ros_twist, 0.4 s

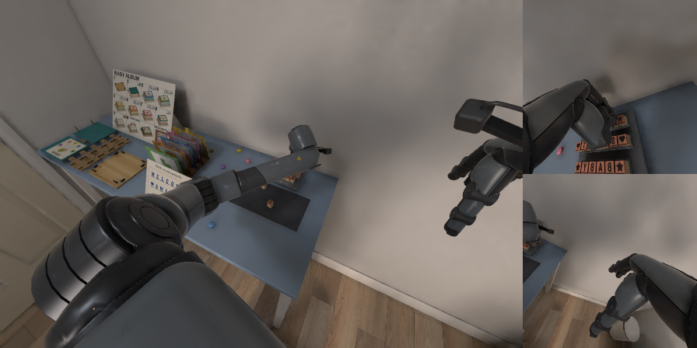R 442 -53 381, 0 0 -100, 100 0 0, 96, tips 17 -13 122, 29 106 123, 6 107 125, -18 107 121. L 674 330 58, -1 0 -100, -85 -53 1, 0, tips 23 -44 81, 24 -47 124, 6 -44 75, -13 -40 67. Camera 113 53 620, 53 45 -72, 65 -76 0

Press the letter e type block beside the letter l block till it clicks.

right_twist: {linear: {x: 0.000, y: 0.000, z: 0.000}, angular: {x: 0.00, y: 0.00, z: 0.00}}
right_gripper: {position: 0.096}
right_thumb: {thumb_x: 0.000, thumb_y: 0.000, thumb_z: 0.000}
right_index: {index_x: 0.000, index_y: 0.000, index_z: 0.000}
right_middle: {middle_x: 0.000, middle_y: 0.000, middle_z: 0.000}
right_ring: {ring_x: 0.000, ring_y: 0.000, ring_z: 0.000}
left_twist: {linear: {x: -0.008, y: 0.033, z: -0.013}, angular: {x: 0.00, y: 0.00, z: 0.00}}
left_gripper: {position: 0.000}
left_thumb: {thumb_x: 0.000, thumb_y: 0.000, thumb_z: 0.000}
left_index: {index_x: 0.000, index_y: 0.000, index_z: 0.000}
left_middle: {middle_x: 0.000, middle_y: 0.000, middle_z: 0.000}
left_ring: {ring_x: 0.000, ring_y: 0.000, ring_z: 0.000}
